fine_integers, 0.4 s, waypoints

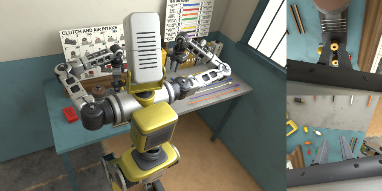R 284 -374 977, 0 0 -100, -97 -26 0, 27. L 380 -26 908, 0 0 -100, 93 -36 -1, 18. Base. Camera -481 362 1696, 60 -42 -68, -49 -87 10
28386,-37438,97673,-24921,19110,20,2659,38029,-2617,90836,-25846,-17778,39,1755,0,0,0

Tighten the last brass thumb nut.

28405,-37435,97666,-24922,19113,23,2659,38072,-2534,90831,-31142,-4321,34,0,15,-3,-1
